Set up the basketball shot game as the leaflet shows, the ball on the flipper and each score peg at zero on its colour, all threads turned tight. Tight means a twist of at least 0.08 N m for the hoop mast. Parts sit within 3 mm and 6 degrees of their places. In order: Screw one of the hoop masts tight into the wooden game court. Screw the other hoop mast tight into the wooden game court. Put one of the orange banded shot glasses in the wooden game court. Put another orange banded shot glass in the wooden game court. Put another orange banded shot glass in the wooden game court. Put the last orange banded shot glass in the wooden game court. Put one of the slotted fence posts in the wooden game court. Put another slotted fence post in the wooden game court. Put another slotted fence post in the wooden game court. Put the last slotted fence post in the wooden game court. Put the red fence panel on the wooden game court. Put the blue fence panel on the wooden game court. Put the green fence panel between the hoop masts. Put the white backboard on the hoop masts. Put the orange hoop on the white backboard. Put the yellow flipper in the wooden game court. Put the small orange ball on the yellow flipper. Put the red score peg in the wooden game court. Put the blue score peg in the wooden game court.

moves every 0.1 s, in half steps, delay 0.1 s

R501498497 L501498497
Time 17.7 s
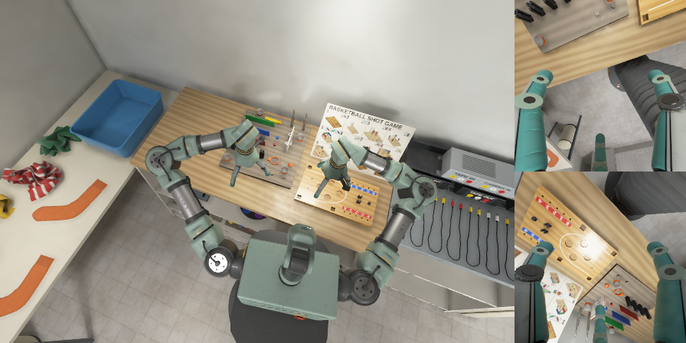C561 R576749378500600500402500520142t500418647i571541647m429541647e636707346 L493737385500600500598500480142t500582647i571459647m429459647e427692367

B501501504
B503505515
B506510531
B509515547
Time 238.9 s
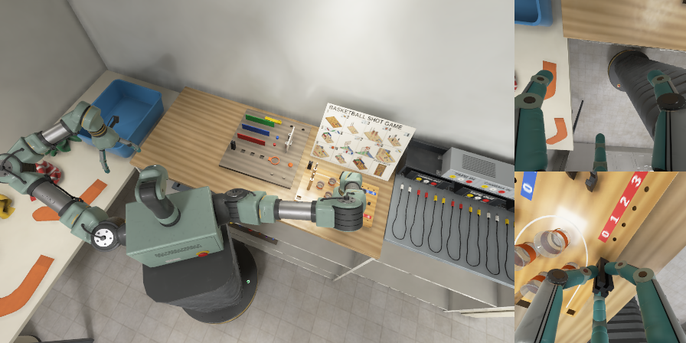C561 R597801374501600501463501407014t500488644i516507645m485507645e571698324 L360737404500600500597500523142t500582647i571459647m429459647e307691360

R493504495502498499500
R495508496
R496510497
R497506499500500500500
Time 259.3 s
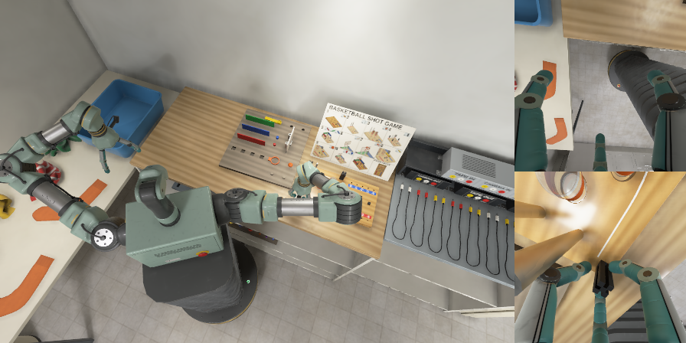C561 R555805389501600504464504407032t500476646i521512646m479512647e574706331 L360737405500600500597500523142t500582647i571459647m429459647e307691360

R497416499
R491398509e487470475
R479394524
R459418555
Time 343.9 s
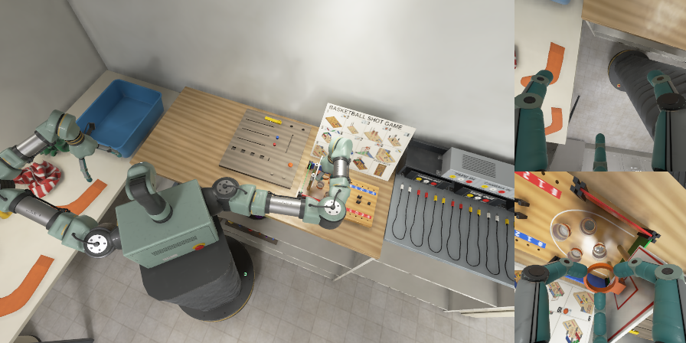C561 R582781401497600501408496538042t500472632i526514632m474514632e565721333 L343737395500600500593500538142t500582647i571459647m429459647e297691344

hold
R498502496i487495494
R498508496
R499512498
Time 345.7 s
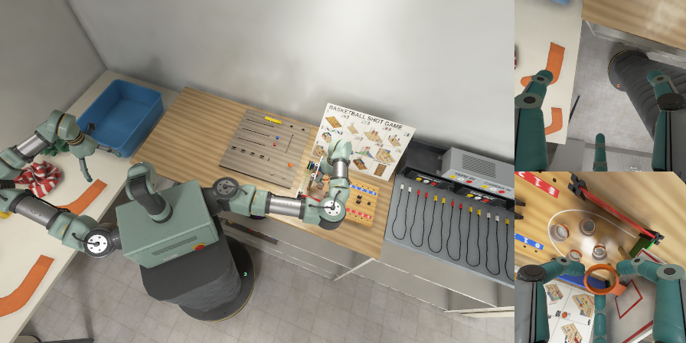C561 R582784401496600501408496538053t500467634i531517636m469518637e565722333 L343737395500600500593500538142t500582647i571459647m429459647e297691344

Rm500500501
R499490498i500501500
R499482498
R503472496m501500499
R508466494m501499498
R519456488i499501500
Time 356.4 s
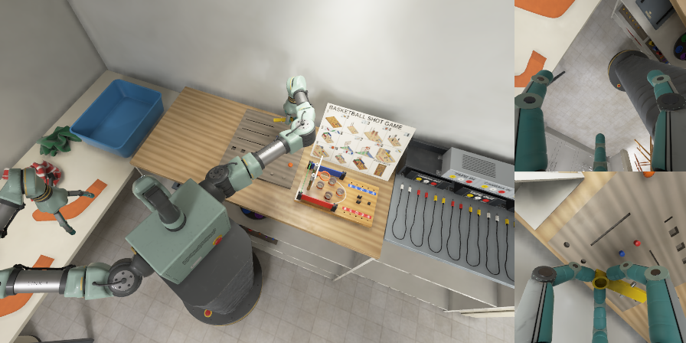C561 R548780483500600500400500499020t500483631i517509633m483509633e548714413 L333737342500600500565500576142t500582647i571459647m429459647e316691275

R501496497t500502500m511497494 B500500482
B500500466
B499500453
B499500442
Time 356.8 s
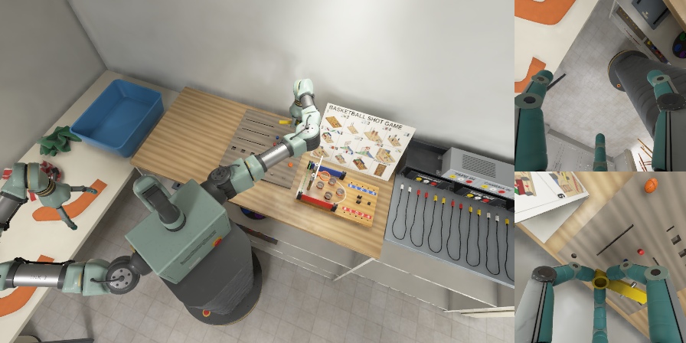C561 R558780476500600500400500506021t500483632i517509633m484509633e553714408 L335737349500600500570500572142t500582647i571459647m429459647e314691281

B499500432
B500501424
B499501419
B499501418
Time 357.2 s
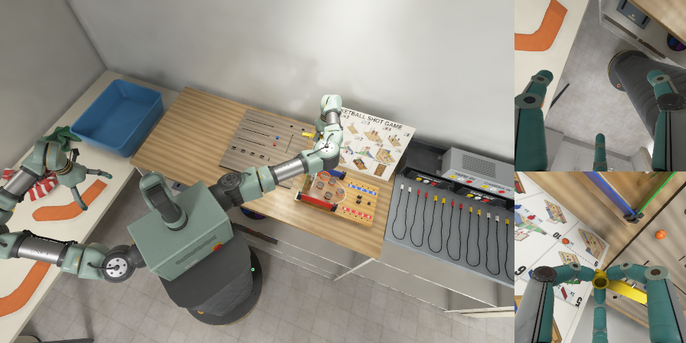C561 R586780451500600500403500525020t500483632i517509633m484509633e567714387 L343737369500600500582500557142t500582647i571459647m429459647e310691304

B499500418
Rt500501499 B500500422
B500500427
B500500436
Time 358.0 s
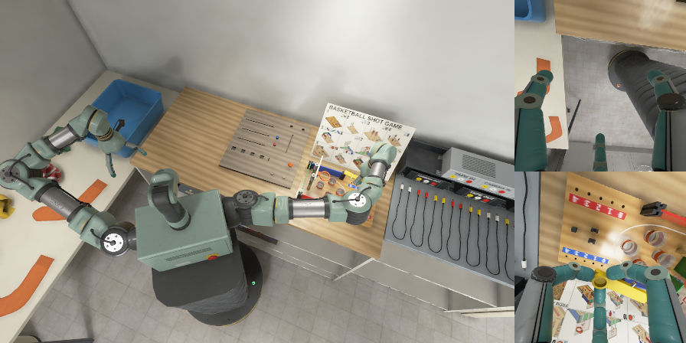C561 R625780391500600500418500557021t500482632i517509633m484509633e584714335 L368737401500600500597500524142t500582647i571459647m429459647e315691354

Ri489498494
hold
hold
hold
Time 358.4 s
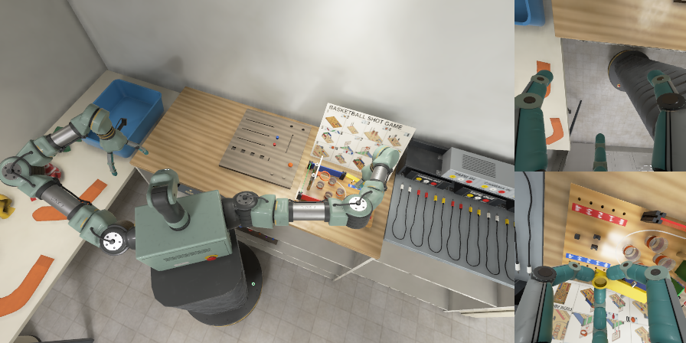C561 R625780389500600500419500559021t500482632i517509633m484509633e584714331 L369737402500600500597500523142t500582647i571459647m429459647e315691357

R507494492500496500500
R515494486501492502500t500501500
R536510470501480502500
R556536455502472504500
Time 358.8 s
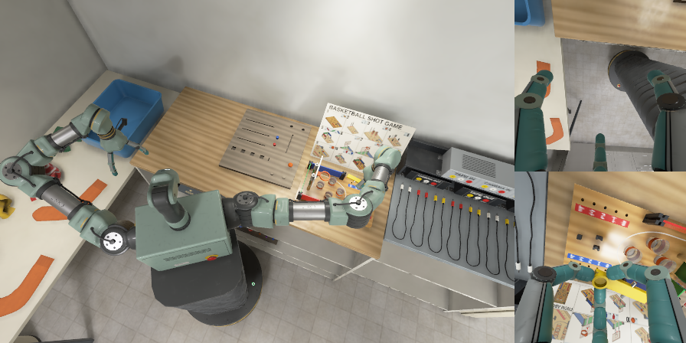C561 R627780388500600500417500556021t500482632i517509633m484509633e584714332 L369737401500600500597500523142t500582647i571459647m429459647e315691357

R564564449504466503500
R559584454504470503500
R542594467503478501500
R526596480
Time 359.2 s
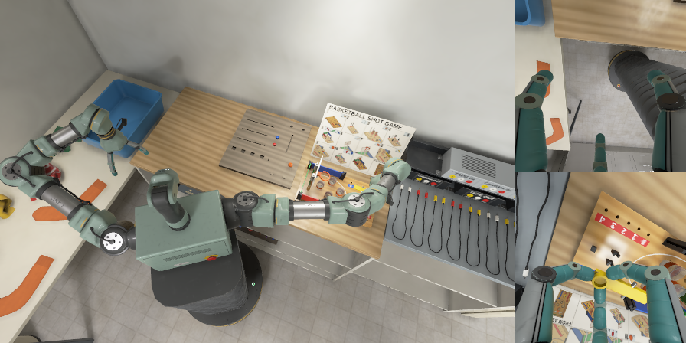C561 R638793380497600502408497539021t500482632i517509633m484509633e585720336 L369737401500600500597500523142t500582647i571459647m429459647e315691357

R511578490
R502554495
R498528496
R498512496
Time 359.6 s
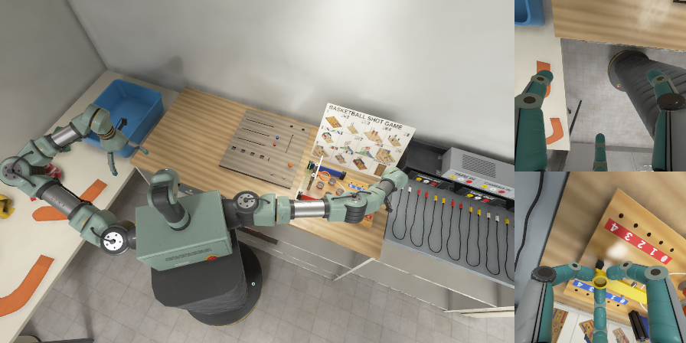C561 R640804379497600502407497537021t500482632i517509633m484509633e585725340 L369737402500600500597500523142t500582647i571459647m429459647e315691357

Ri489499494
hold
hold
Re499508503
hold
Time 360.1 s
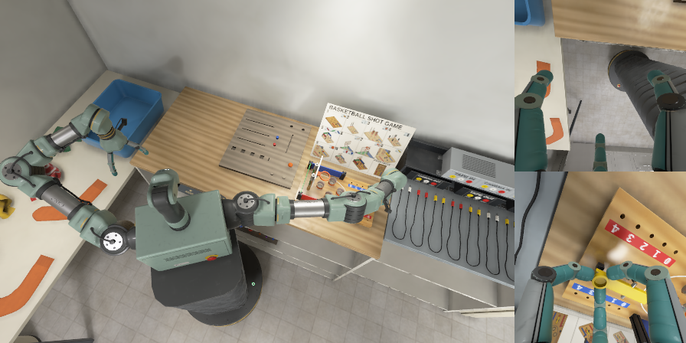C561 R640806379497600502407497538021t500482632i517509633m484509633e585726340 L369737401500600500597500523142t500582647i571459647m429459647e315691357

R498498496499500498500
R498498496
R498500496
R499502498m511498494
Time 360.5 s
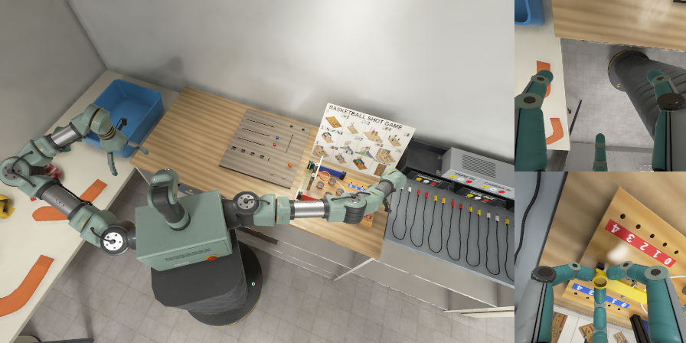C561 R640806379498600501407498538021t500482632i517509633m484509633e585727340 L369737401500600500597500523142t500582647i571459647m429459647e315691357

R497506499
R497508499
hold
hold
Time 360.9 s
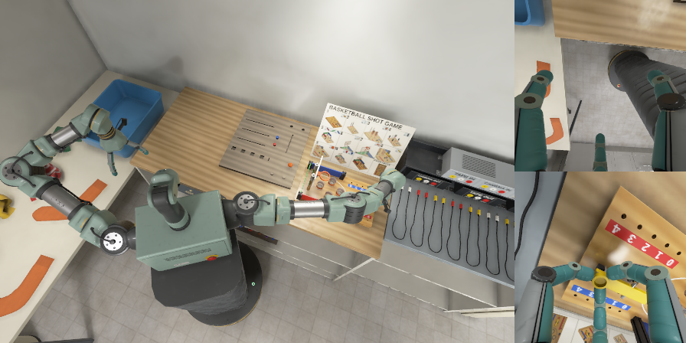C561 R640807379498600501407498538021t500482632i517509633m484509633e585727340 L369737401500600500597500523142t500582647i571459647m429459647e315691357

R498498496
hold
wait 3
R499500498501500497500
R499506498
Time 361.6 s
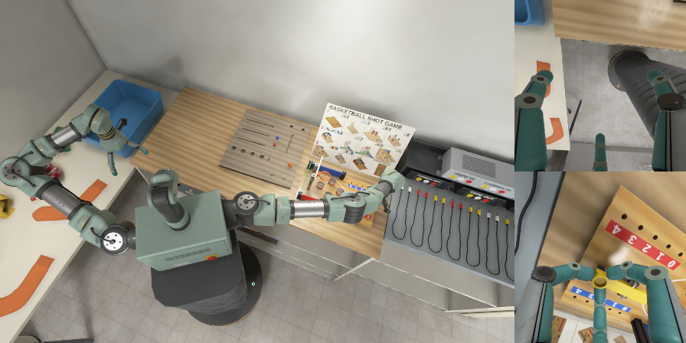C561 R640808379498600501407498538021t500482632i517509633m484509633e585727340 L369737401500600500597500523142t500582647i571459647m429459647e315691357

R498510496
R498510496
hold
R499502498
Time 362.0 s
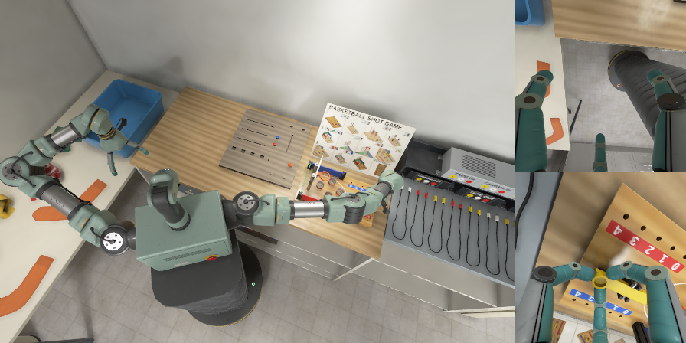C561 R640810379499600501407499538021t500482632i517509633m484509633e585728340 L369737401500600500597500523142t500582647i571459647m429459647e315691357

R499498498499500498500
hold
hold
hold
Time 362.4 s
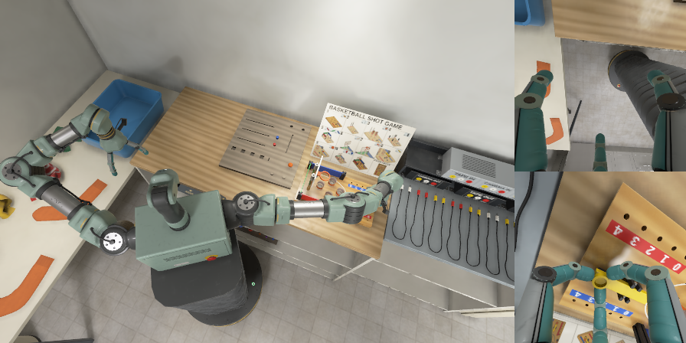C561 R640810379500600501407499538021t500482632i517509633m484509633e585728340 L369737401500600500597500523142t500582647i571459647m429459647e315691357

Ri492498496m508498496
Rt500501500i497500499m503499499
Rt500499500i501500500m499500500
Rt500497500i502501500m498501500
Rt500496500i503502500m497502500
Rt500495500i504503500m496503500
Rt500495500i504503500m495503500
hold
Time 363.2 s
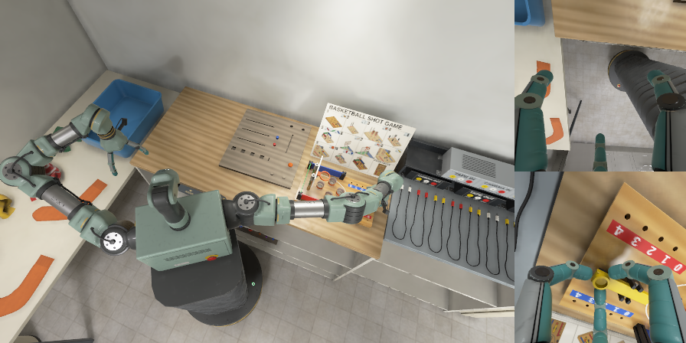C561 R640810379500600501407499538028t500478632i519511633m481511633e585728340 L369737402500600500597500523142t500582647i571459647m429459647e315691357

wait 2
Rt500499501
hold
R496494497t500499500
R496478497
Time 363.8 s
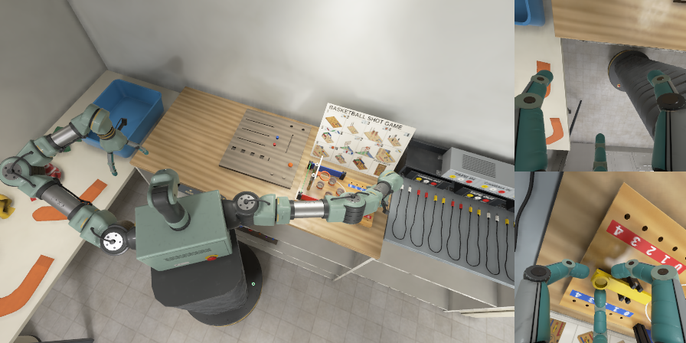C561 R640810379500600501407500538036t500474633i522513633m477513633e585728340 L369737401500600500597500523142t500582647i571459647m429459647e315691357

R496456497
R498426496
R498400496
R496378500e496452479
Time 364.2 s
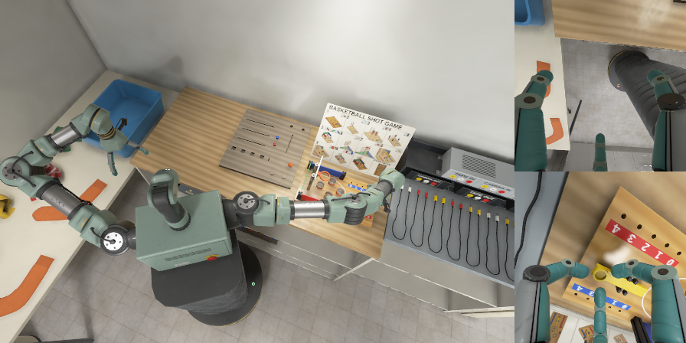C561 R640805379500600501407500538036t500474632i522513633m477513633e585725338 L369737402500600500597500523142t500582647i571459647m429459647e315691357

R487368505
R468372516
R444384531
R417410549
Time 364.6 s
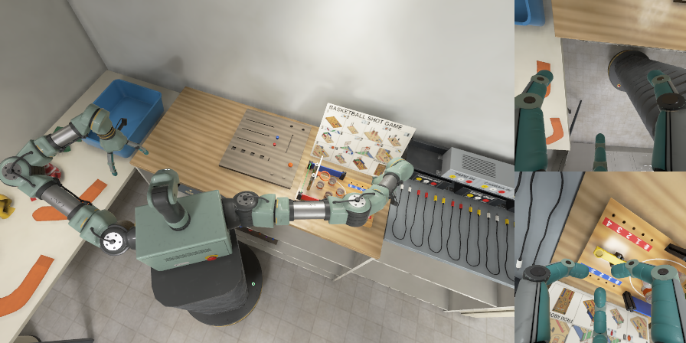C561 R637782381500600501407500538036t500474632i522513633m477513633e584713333 L369737401500600500597500523142t500582647i571459647m429459647e315691357

R400434558
R387456565e497486490
R383468569
R381472570
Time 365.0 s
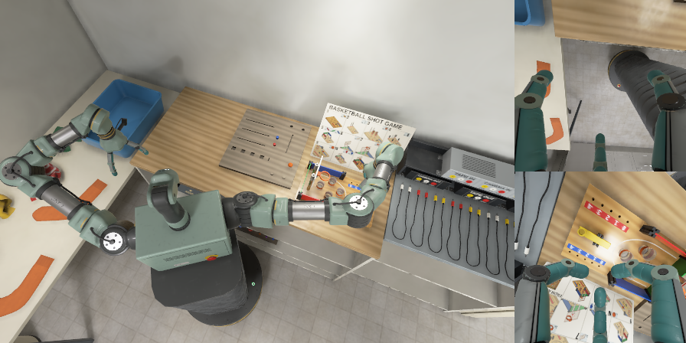C561 R620771391500600501407500538036t500474632i522513633m477513633e583709330 L369737401500600500597500523142t500582647i571459647m429459647e315691357

R383474569
R383474569
R381474570
R381474570
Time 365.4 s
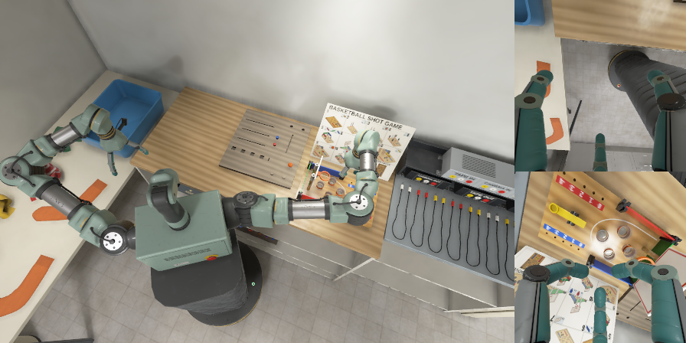C561 R600767403500600501407500538036t500474632i522513633m477513633e584708335 L369737401500600500597500523142t500582647i571459647m429459647e315691357

R381474570
R383474569e503528580
R383474569
R383474569500498500500
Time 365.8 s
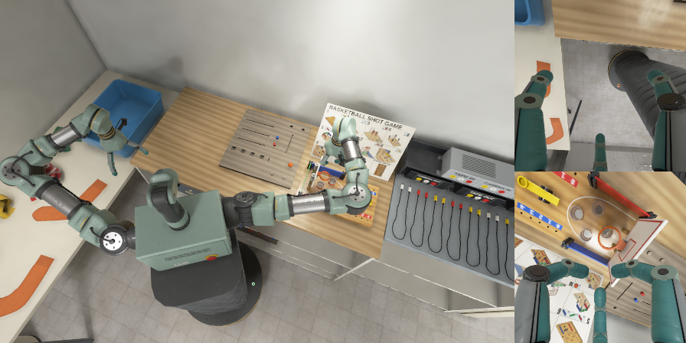C561 R583763413500600501407500538036t500474632i522513633m477513633e584710343 L369737401500600500597500523142t500582647i571459647m429459647e315691357

R382476568
R380486569
R384502567499500503500
R400538558
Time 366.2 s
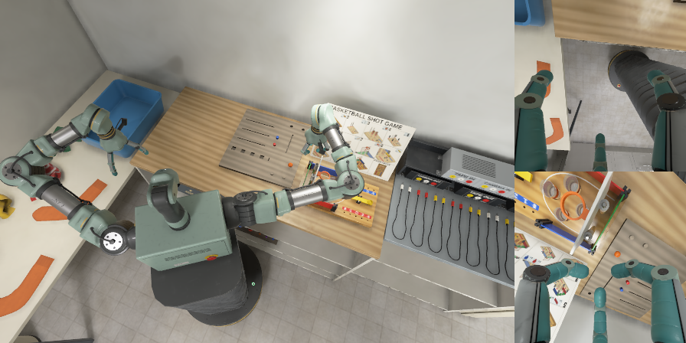C561 R560760427501600500407501537036t500474632i522513633m477513633e581722365 L369737401500600500597500523142t500582647i571459647m429459647e315691357

R422574545
R452608525
R475626508
R491634500
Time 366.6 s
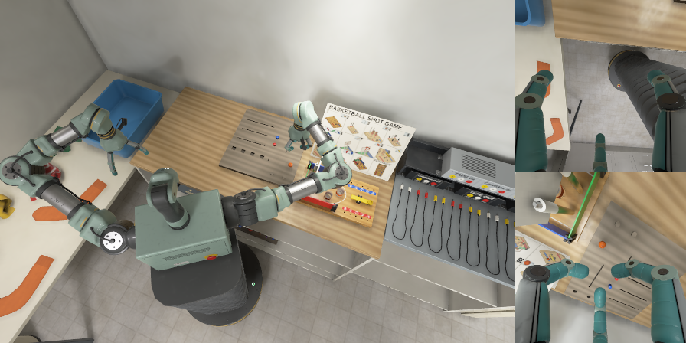C561 R548770434500600500407500537036t500474632i522513633m477513633e578730373 L369737402500600500597500523142t500582647i571459647m429459647e315691357

R498634496
R498624496
R498612496
R498584496
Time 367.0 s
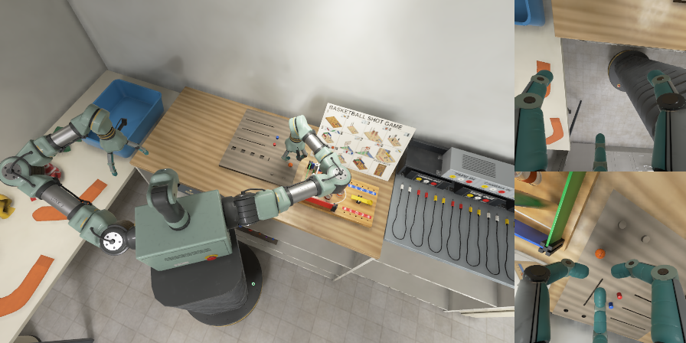C561 R547793434500600500407500537036t500474632i522513633m477513633e579734371 L369737401500600500597500523142t500582647i571459647m429459647e315691357

R498558496
R498530496
R498514496
R501504497
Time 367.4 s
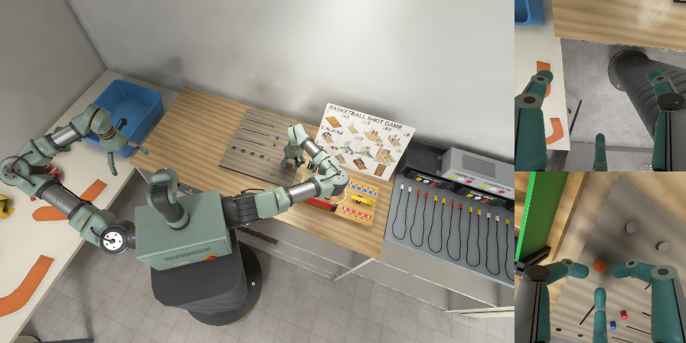C561 R547805434499600500407500537036t500474632i522513633m477513633e578738371 L369737402500600500597500523142t500582647i571459647m429459647e315691357

hold
hold
hold
R498496496
hold
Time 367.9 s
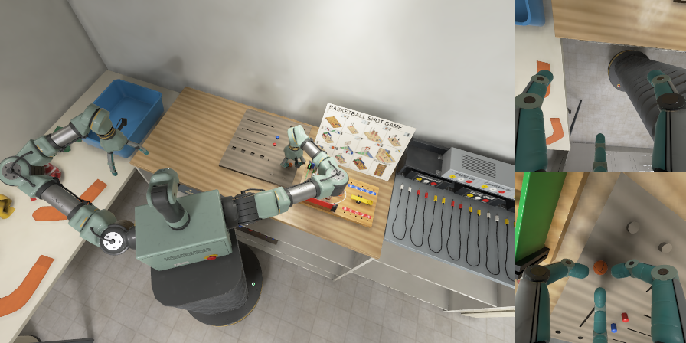C561 R547806434500600500407500537036t500474632i522513633m477513633e578739371 L369737402500600500597500523142t500582647i571459647m429459647e315691357

hold
R499496494
hold
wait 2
R498514496
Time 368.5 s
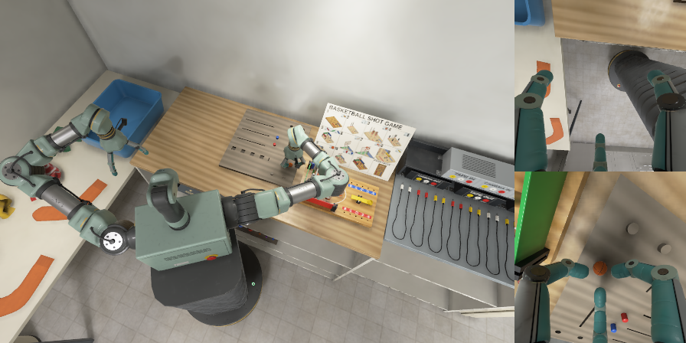C561 R547806434500600500407500537036t500474632i522513633m477513633e578738371 L369737401500600500597500523142t500582647i571459647m429459647e315691357

R498532496
R498544496
R498542496
R498528496
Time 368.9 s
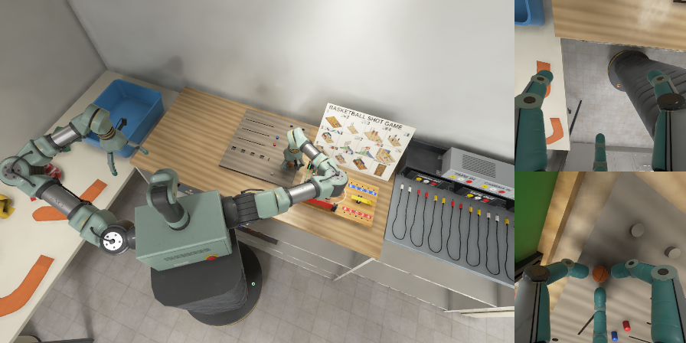C561 R547812434500600500407500537036t500474632i522513633m477513633e578741371 L369737401500600500597500523142t500582647i571459647m429459647e315691357

hold
hold
hold
Rt500504500i496498499m504498499
Rt500505500i495498499m505497499
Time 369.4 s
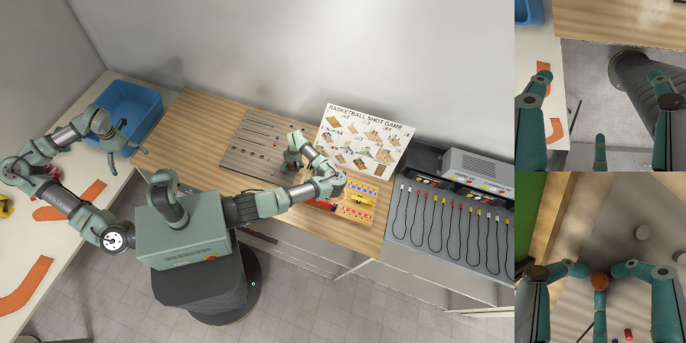C561 R547814434500600500407500537036t500474632i522513633m477513633e578742371 L369737401500600500597500523142t500582647i571459647m429459647e315691357

Rt500505500
Rt500504500i496498500m504498500
Ri496498500m504498500
Rt500503500i496498500m500501500
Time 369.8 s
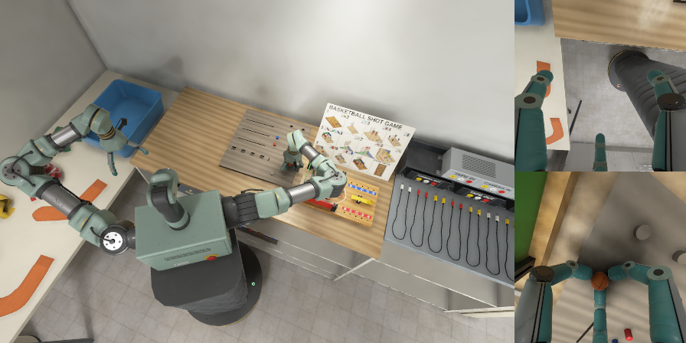C561 R547814434500600500407500537025t500480632i517510632m482510633e578742371 L369737402500600500597500523142t500582647i571459647m429459647e315691357

Rt500503500i496497500m499501500
Rt500500499i499499499m502499499
Rt500500499i498499498m505497498
hold
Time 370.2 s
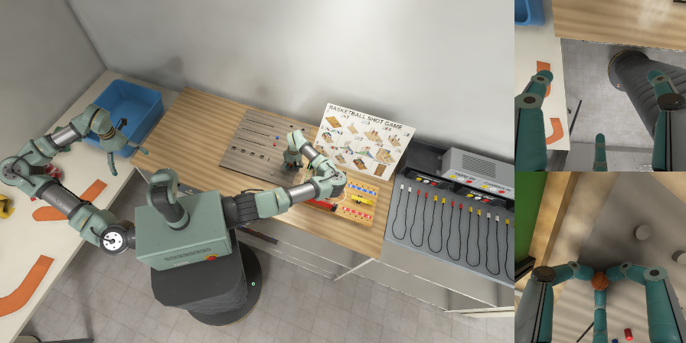C561 R547814434500600500407500537023t500481633i515509633m482511633e578742371 L369737401500600500597500523142t500582647i571459647m429459647e315691357

R499494498m504498498
R499484498m502498499
R498476496
R498476496
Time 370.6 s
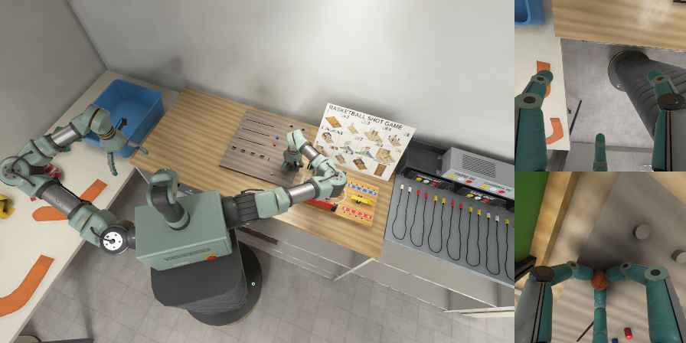C561 R547813434500600500407500537022t500480632i515509632m483509632e578741371 L369737402500600500597500523142t500582647i571459647m429459647e315691357

hold
hold
hold
hold
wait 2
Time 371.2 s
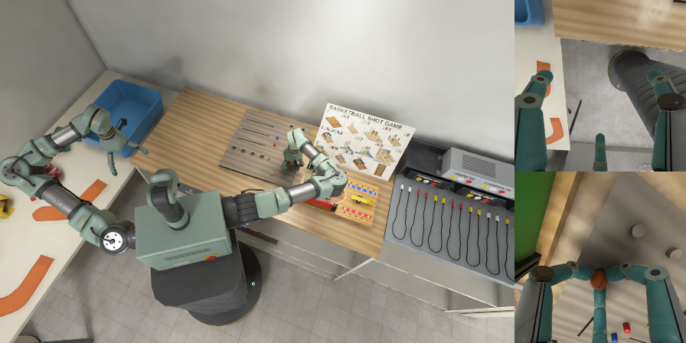C561 R547811434500600500407500537022t500480632i515509632m483509632e578741371 L369737401500600500597500523142t500582647i571459647m429459647e315691357

R499498498
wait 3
R499478498
R499454498
R499420498
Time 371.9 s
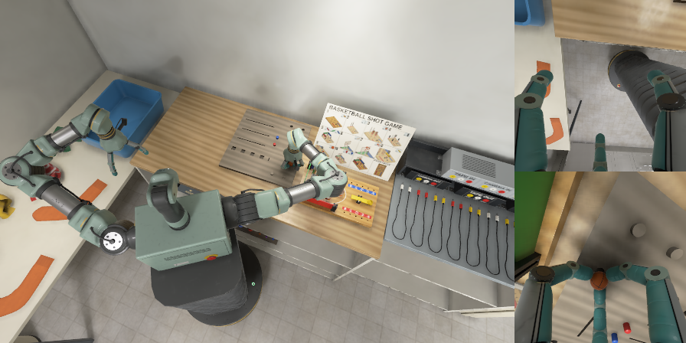C561 R547810434500600500407500537022t500480632i515509632m483509632e578740371 L369737402500600500597500523142t500582647i571459647m429459647e315691357

R500396496
R500374496
R500362496
R502358495
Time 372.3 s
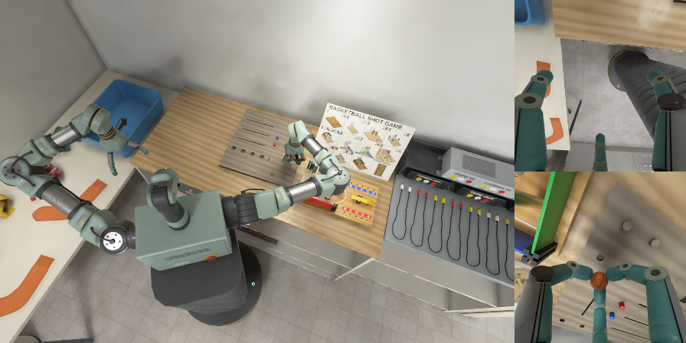C561 R547796434500600500407500537022t500480632i515509632m483509632e579735371 L369737401500600500597500523142t500582647i571459647m429459647e315691357

R507358492t500502499m503499499
R527370479499500498500i498499499m504498498
R553386464
R583420444
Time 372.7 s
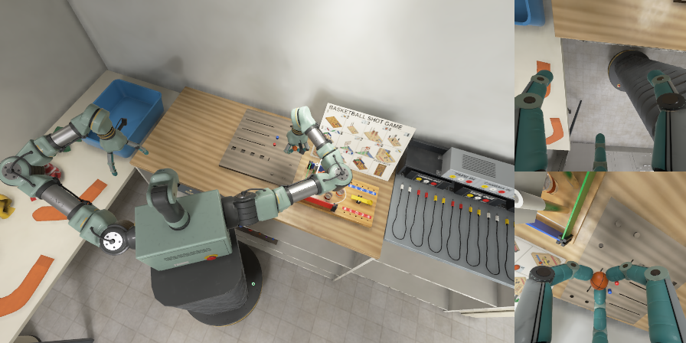C561 R549772434500600500407500537022t500480632i515509632m483509633e579730372 L369737402500600500597500523142t500582647i571459647m429459647e315691357

R604450431m503498498
R615478423t500501499i499500500m502499499
R617492422e509424394
R617498422e503448406
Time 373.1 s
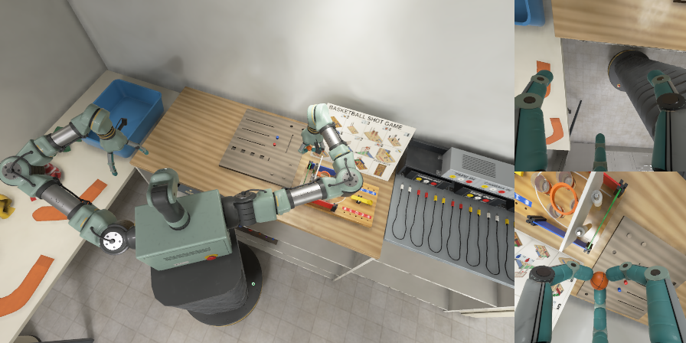C561 R565762424500600500407500537022t500480632i516509632m483509632e583715357 L369737401500600500597500523142t500582647i571459647m429459647e315691357

R618500423i498499499
R619500425
R621500424
R620500423
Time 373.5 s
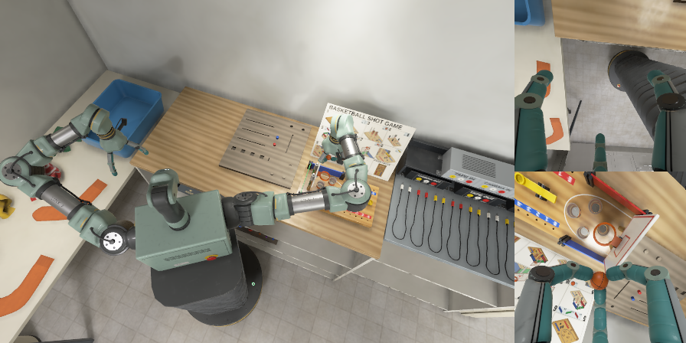C561 R588762410500600500407500537022t500480632i516509632m483509633e583705339 L369737401500600500597500523142t500582647i571459647m429459647e315691357

R619500421
R617500422
R618500423
R618500423
